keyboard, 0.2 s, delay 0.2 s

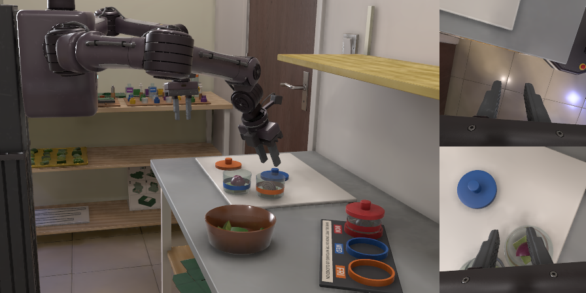R 146 386 1349, 35 88 31, 69 -1 -73, 37. L -122 355 1770, 7 98 -17, -91 -1 -42, 31. Base. Camera 490, 1 25 97, 100 -2 0

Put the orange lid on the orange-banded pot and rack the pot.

R> a31 f10 w50 i1 q8 l1
